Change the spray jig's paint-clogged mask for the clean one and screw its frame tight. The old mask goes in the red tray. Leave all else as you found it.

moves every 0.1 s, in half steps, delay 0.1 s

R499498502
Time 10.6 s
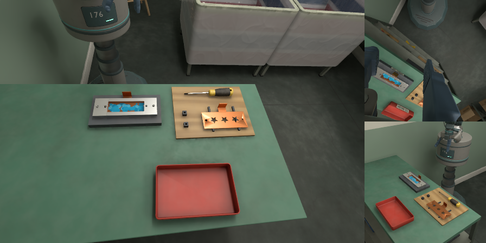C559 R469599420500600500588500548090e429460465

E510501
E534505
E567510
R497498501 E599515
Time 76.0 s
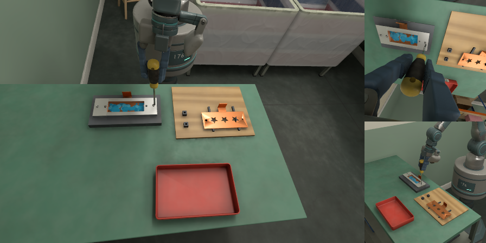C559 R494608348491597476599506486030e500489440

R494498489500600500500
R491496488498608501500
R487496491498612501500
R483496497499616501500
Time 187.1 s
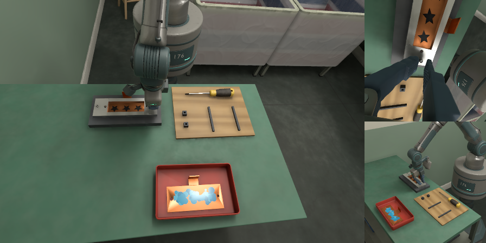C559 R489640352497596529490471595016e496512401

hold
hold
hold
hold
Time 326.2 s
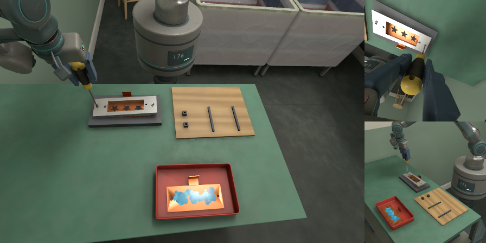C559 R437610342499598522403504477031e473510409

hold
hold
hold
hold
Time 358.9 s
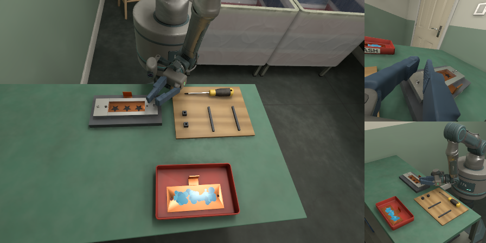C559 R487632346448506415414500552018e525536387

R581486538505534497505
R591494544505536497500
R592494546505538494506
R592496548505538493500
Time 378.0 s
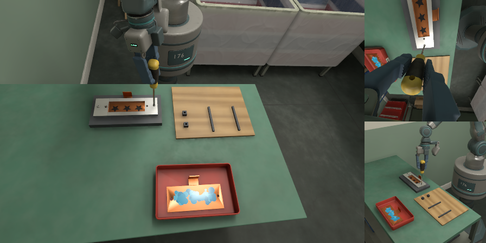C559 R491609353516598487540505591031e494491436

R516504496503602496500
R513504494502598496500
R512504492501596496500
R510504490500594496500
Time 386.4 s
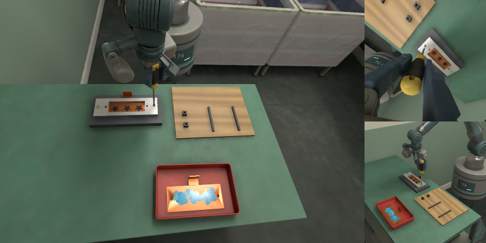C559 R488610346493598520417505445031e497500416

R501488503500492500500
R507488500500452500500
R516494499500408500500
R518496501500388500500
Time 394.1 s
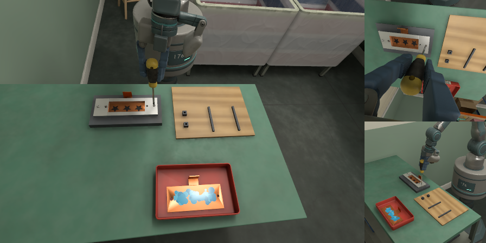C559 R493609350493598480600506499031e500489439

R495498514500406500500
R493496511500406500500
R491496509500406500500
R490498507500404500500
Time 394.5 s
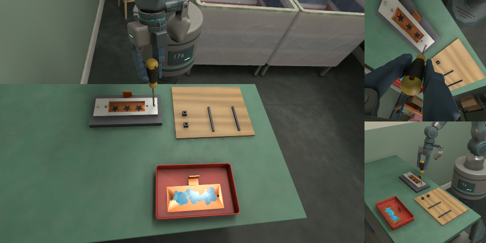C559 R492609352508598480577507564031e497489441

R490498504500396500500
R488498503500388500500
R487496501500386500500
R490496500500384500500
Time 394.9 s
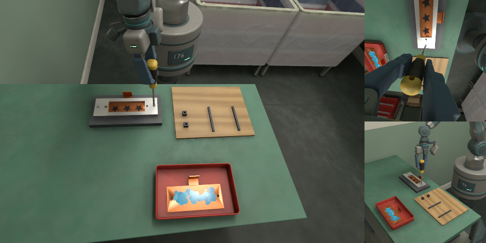C559 R489609352520598492508506599031e493491435

R490496498500382500500
R490498497498402499500
R496500500498448499500
R499502504500484500500
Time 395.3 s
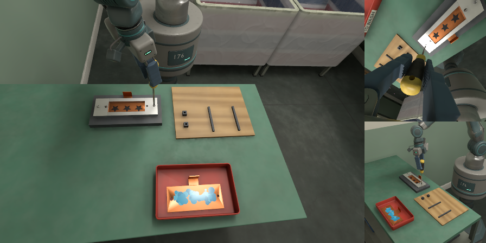C559 R487609351520598508437507578031e491495426

R502504504
R500506503
hold
hold
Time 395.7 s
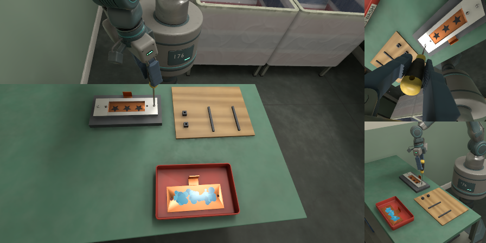C559 R487609351520598509435507576031e491496425

hold
R503498503
R503488503
R502482501
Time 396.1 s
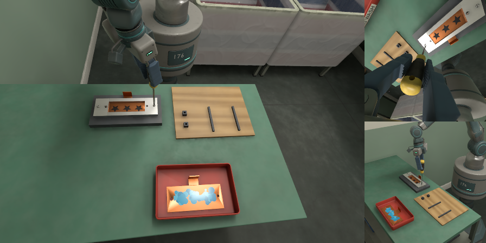C559 R487609351520598509435506576031e490496424

R502480501
R502488501
R502494501
hold
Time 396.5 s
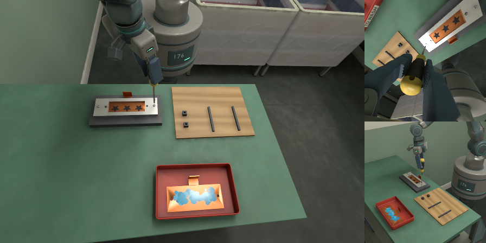C559 R487607351520598509435506576031e491495426

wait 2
R500502503
R499506502
R499508502
R500508503
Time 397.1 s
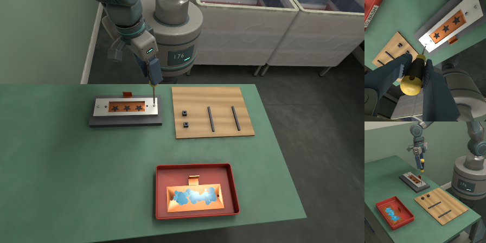C559 R487608351520598509435506576030e491496425

R502508504498498499500
R502506504
R500506503
R501506501
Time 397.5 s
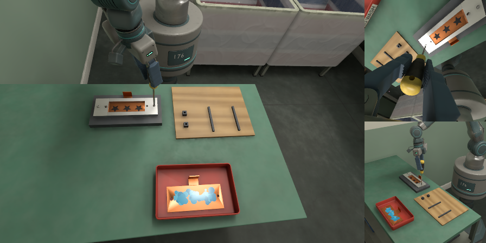C559 R487610351520598509435507575030e490496424

R500498503
hold
hold
R501496501
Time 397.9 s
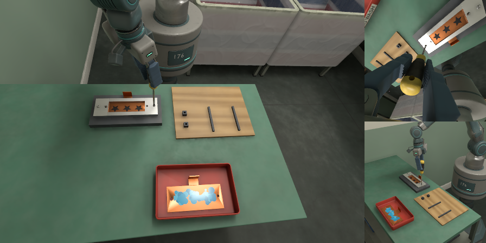C559 R487610351520598509435507575030e490496424

hold
hold
R506500511497550500500
R511504518497598500500
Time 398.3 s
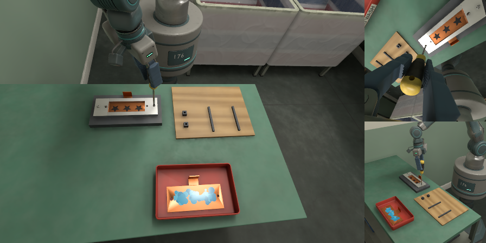C559 R487610351520598508438506578030e490496424

R515504517497616501500
R517504511502616501500
R520504503504612499500
R520504501504608498500
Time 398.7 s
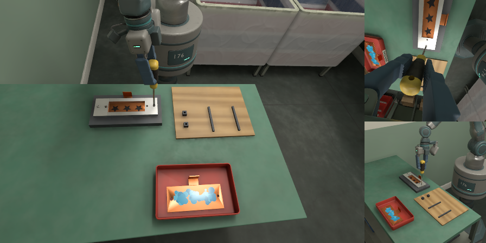C559 R490610353517598487519510598030e493491435

R516504499503602497500
R514504497503596496500
R513504494503592495500
R512504492501590496500
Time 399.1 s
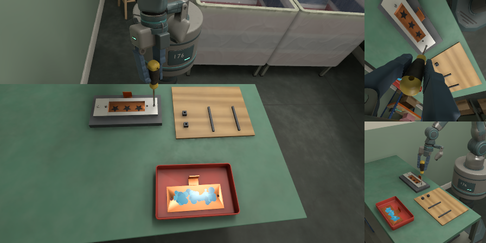C559 R493610351504597478581510558030e497489440

R510504492500590496500
R506504490500592496500
R504504489499594496500
R502504486498600496500
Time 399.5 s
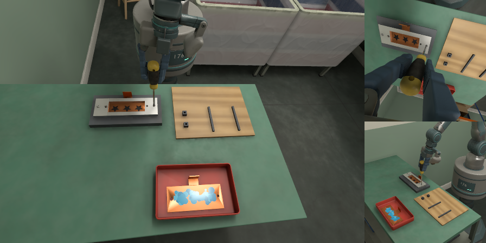C559 R494610349489598481599510493030e500490438

R498504486497608496500
R495502485497614497500
R490502487496616498500
R486502488496616499500
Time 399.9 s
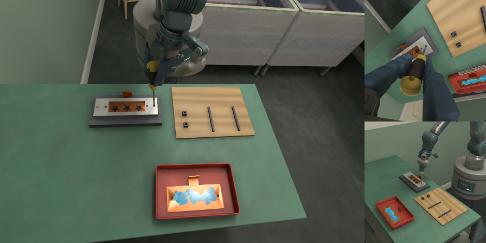C559 R493610346479598495562510423030e503493429

R483502493494616501500
R482502497495618502500
R482502501495618503500
R482502505496616504500
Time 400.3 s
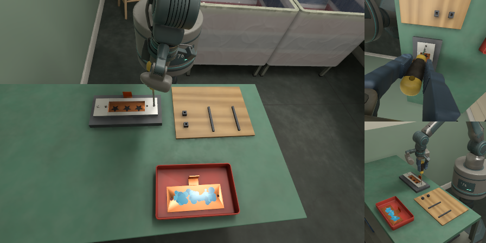C559 R490611345483598513480510403030e501499419

R486502510497616503500
R491502512497598504500
R497502508498554504500
hold
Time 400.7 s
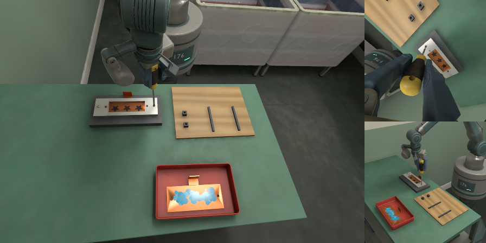C559 R487611346496598521418509443030e496501415

hold
hold
R498486503
R498472503499496502500
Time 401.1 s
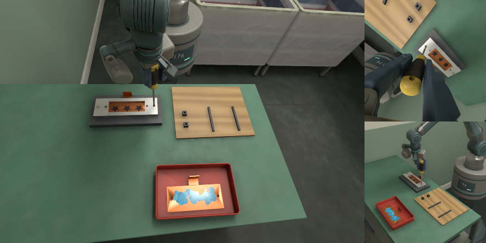C559 R487610346496598521417508445030e496501415

R494468501499480502500
R491478499500462500500
R485488496501444498500
R483494495500428500500
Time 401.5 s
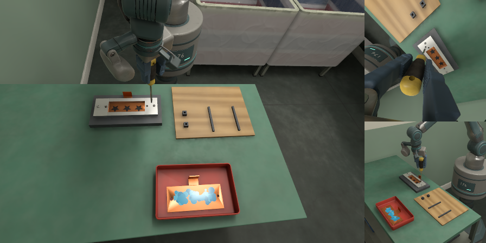C559 R486606345491598519429508430030e497500417

R479496497500412500500
R477496498500402500500
R475496502500398500500
R474496503500398498500
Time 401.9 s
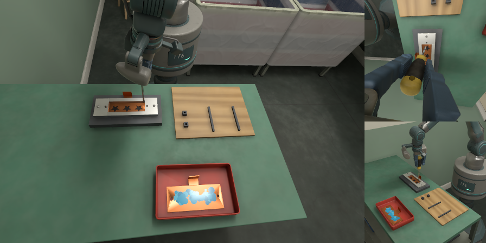C559 R481606344481598510489508401030e498498420

R472496506500398498500
R473496505500398500500
R471496508500398500500
R470496509500398500500
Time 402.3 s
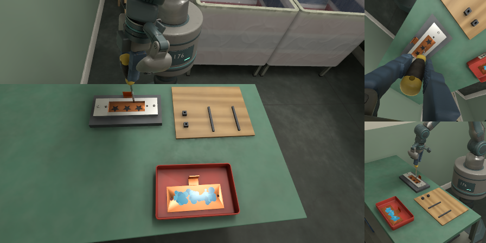C559 R475605345480598494561508422030e496493429

R468496510501400499500
R468496510500404500500
R467496510500408500500
R466496511500410500500
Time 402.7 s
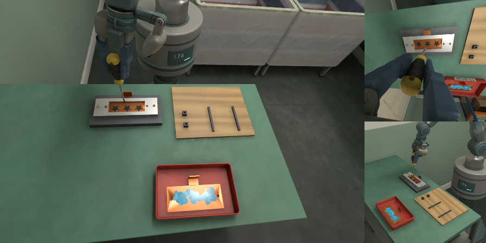C559 R467605346489598482598508483030e493491435

R463496511502410500500
R461496508502410500500
R461496506500408500500
R458496505499402502500
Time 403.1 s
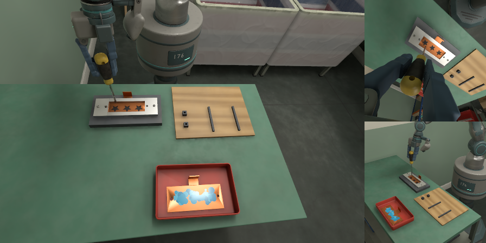C559 R459605347503598480587507548030e487491436

R453496504499398502500
R450496501500398500500
R451496499500400500500
R456496499498406501500
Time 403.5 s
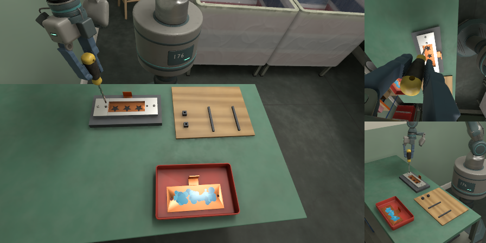C559 R448605347516598487530507595030e479495431

R461496498498418500500
R470496499498436500500
R478500500500452502500
R488508499500472502500
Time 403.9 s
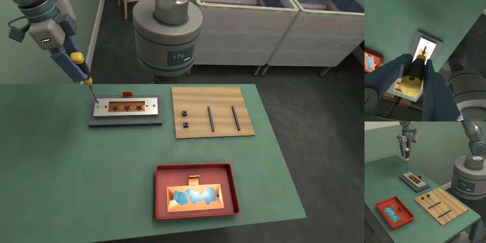C559 R440605347521598497475508597030e472501423

R496512501500488500500
R499508502498496499500
hold
hold
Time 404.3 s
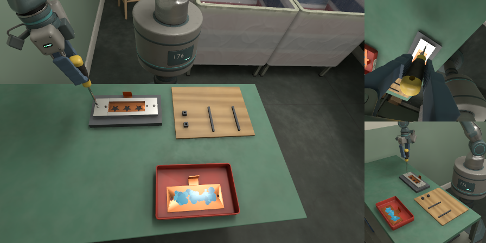C559 R439607346521598499466508594030e470503421

R501496503500498500500
hold
hold
R500498504
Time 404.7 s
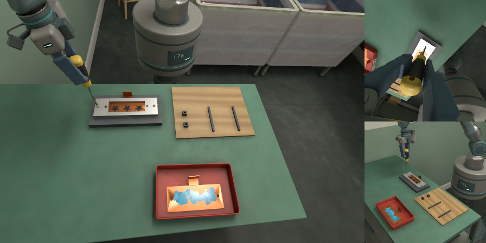C559 R439607346521598499465508593030e470503421

R498502506
R498504506503502499500
R499506504
R499508504
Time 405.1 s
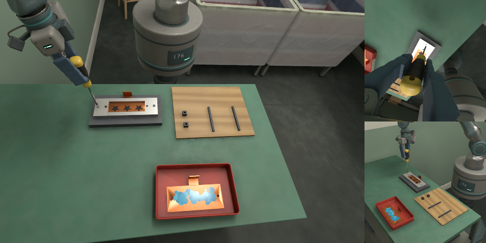C559 R439608347521598500466507594030e469504420

R500508504
R501506503
R501506503
R501506503
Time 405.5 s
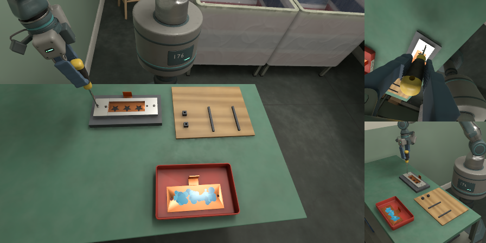C559 R439610347522598500466507594030e469504420

R501496503
hold
hold
hold
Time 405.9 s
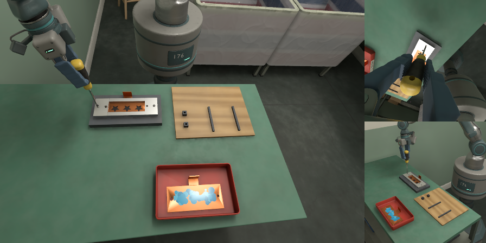C559 R439610347521598500466507594030e469504419

hold
hold
R509500510499548502500
R518504515499596504500
R522504513498616502500
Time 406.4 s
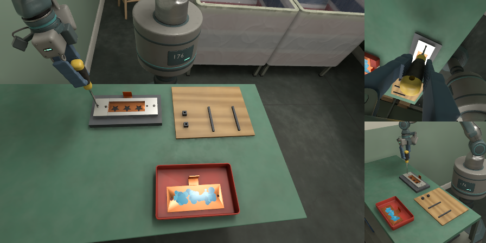C559 R440610347520598494490508599030e470503421

R520504504502616498500
R518504496505614495500
R517504494505610496500
R515504494502606496500
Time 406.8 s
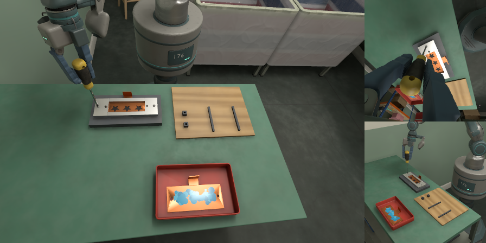C559 R443610347506598480569510572030e477496429

R512504492501600496500
R509504489501598494500
R506504489500596494500
R504504488499596496500
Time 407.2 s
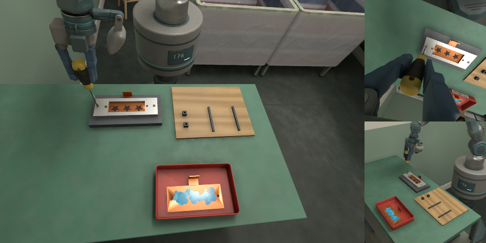C559 R445610344491598481599510504030e482495430

R502504488498598496500
R497504486497602497500
R493504488495606498500
R489502488494612499500
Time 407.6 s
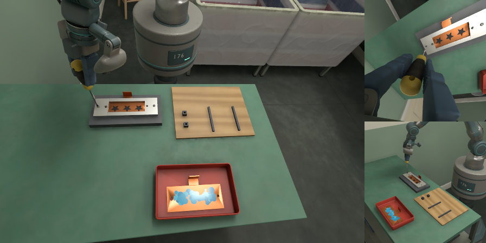C559 R444611342480598493575510435030e484497424

R487502490494616500500
R484502492494616501500
R482502498495616502500
R480502502496618503500
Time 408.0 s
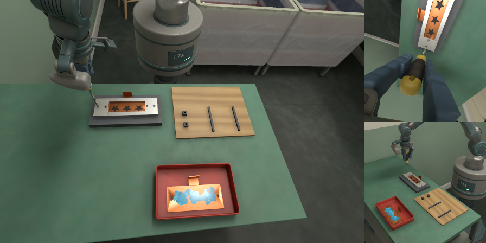C559 R442611340481598510499510401030e481504415

R480502506496618504500
R482502510496616506500
R487502513497616507500
R491502514498614507500
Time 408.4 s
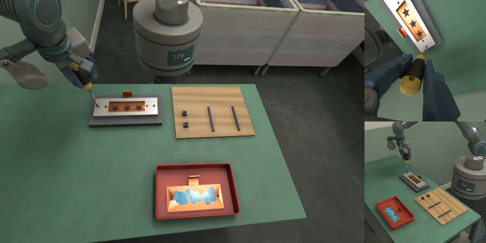C559 R438611341496598521423510437030e475510409

R496502509499578504500
R500502506498532504500
R501502502499508504500
hold
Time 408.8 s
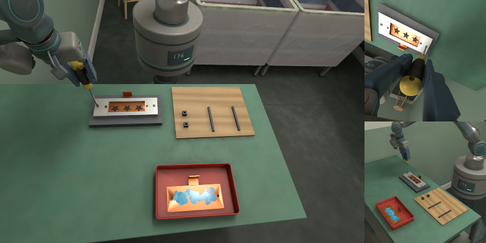C559 R438611342504598521403509477030e471511409

hold
R499500504498496500500
R499498504498488500500
R501494502498488500500
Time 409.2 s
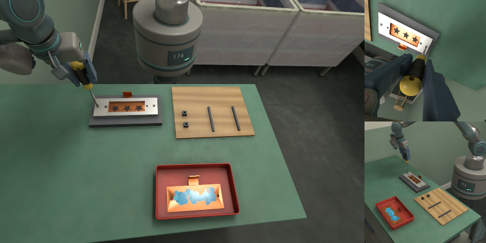C559 R438611342504598521403509476030e472511409

R501488502498488499500
R506486500498462499500
R511492497500428500500
R513496495500402500500
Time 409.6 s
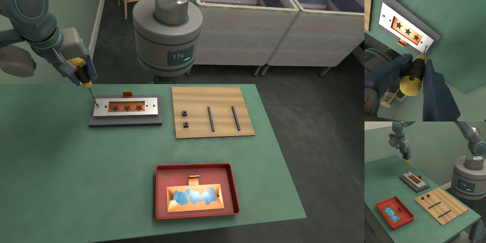C559 R438609342500598520412509454030e473510410

R512496496500390500500
R514496500500386500500
R515496505499384498500
R513496506499384498500
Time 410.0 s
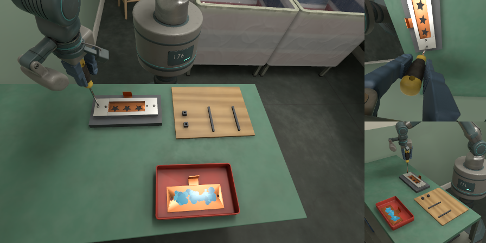C559 R441610341484598514474509404030e479506412

R511496509500384498500
R511496511500384498500
R510496514500384500500
R505496515500388500500
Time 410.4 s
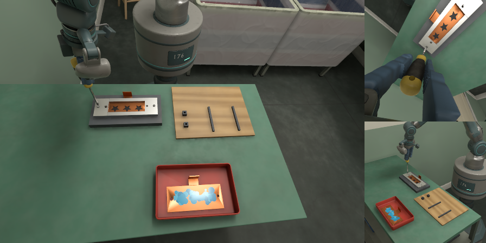C559 R444609342480598496558509419030e483499421

R503496514501392499500
R500498514502396499500
R499498513500400500500
R497496515500402498500
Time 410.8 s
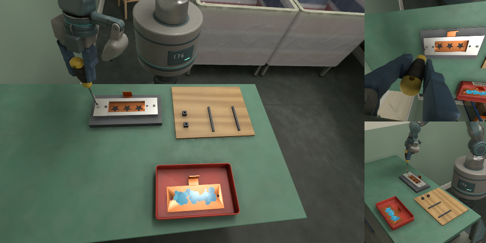C559 R444610345488598483598509485030e483495429

R495496512500402498500
R494498511500402500500
R493498508500398500500
R491496509500392500500
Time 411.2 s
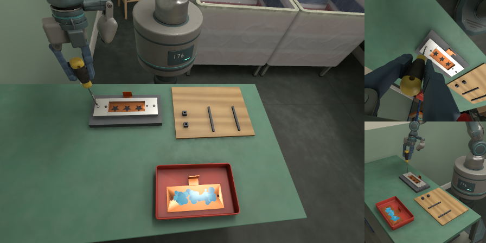C559 R443610347503598480583509555030e479495431

R488496505500388500500
R487496503500384500500
R487496502499382498500
R490498502498384499500
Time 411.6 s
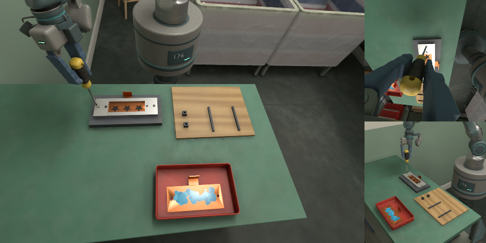C559 R440609347517598489513508599030e473499426

R494498502498418500500
R500500502500466502500
R501502504
R500506504
